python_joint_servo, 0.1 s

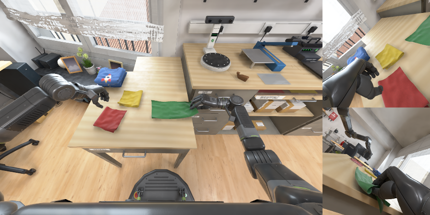R joints 32 28 -11 65 114 -84 -89, 503 -186 814, 11 72 -69, 10 68 73, 0, tips 16 39 125, 23 52 126, 4 47 126, -13 48 122, -27 49 109. L joints 45 66 -40 115 60 -67 26, 478 306 889, 0 0 -100, -97 25 0, 31, tips 15 -24 124, 21 -69 125, 4 -70 125, -12 -70 122, -28 -73 109. Torso joints 257. Base. Head 0 49. Camera 104 1 1339, 60 0 -80, 0 -100 0
right.servo_j([0.556, 0.493, -0.193, 1.130, 1.984, -1.470, -1.553])
right.gripper.move(0.000)
right.move_thumb(0.016, 0.039, 0.125)
right.move_index(0.023, 0.052, 0.126)
right.move_middle(0.004, 0.047, 0.126)
right.move_ring(-0.013, 0.048, 0.122)
right.move_little(-0.027, 0.049, 0.109)
left.servo_j([0.777, 1.159, -0.691, 2.000, 1.042, -1.162, 0.455])
left.gripper.move(0.031)
left.move_thumb(0.015, -0.024, 0.124)
left.move_index(0.021, -0.069, 0.125)
left.move_middle(0.004, -0.070, 0.125)
left.move_ring(-0.012, -0.070, 0.122)
left.move_little(-0.028, -0.073, 0.109)
torso.move(0.257)
base.move(0.000, 0.000, 0.000)
head.move(0.001, 0.850)

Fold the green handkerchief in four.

right.servo_j([0.562, 0.524, -0.219, 1.249, 1.933, -1.422, -1.440])
right.move_thumb(0.017, 0.063, 0.116)
right.move_index(0.020, 0.037, 0.120)
right.move_middle(0.005, 0.041, 0.123)
left.move_index(0.021, -0.070, 0.125)
